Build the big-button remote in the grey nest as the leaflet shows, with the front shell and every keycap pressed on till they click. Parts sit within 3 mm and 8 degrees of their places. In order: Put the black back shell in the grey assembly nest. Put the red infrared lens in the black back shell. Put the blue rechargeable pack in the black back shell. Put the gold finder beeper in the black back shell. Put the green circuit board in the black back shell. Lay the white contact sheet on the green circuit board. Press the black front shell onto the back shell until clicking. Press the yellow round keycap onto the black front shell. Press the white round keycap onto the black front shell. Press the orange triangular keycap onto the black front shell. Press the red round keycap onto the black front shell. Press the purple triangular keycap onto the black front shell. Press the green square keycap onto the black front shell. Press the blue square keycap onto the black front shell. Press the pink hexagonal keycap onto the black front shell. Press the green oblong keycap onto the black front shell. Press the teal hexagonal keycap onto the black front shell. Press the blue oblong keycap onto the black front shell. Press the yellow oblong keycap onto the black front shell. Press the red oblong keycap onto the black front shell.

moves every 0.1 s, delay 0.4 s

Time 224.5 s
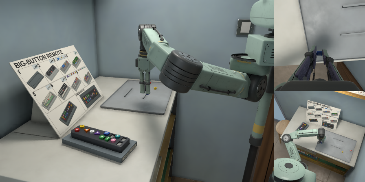C520 R509578480500600500535500594018e529536392

R477500446e527493480
R478499446499502501500e523500482
R477500446500502500500e518507484
R477500446500502500500e516505487
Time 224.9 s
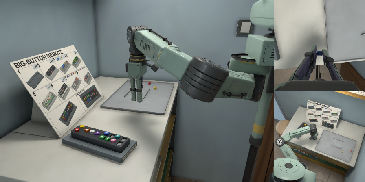C520 R498578455500600501538499593018e541537378

R477500447500502500500e517494491
R477500448499502501500e515491494
R479501452499502501500e509496496
R482504458
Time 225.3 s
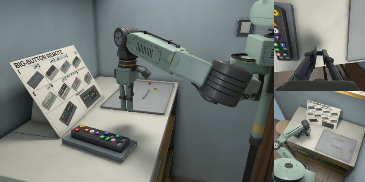C520 R490578436500600500540500592018e551537371

R487509471
R494514486
R498511497499501501500
hold
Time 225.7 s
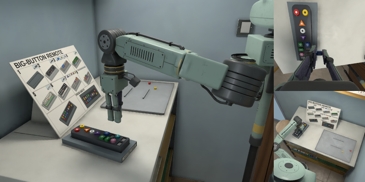C520 R480579412500600501543499590018e556535368

R500500501500500500500
hold
R500501500
R500503500
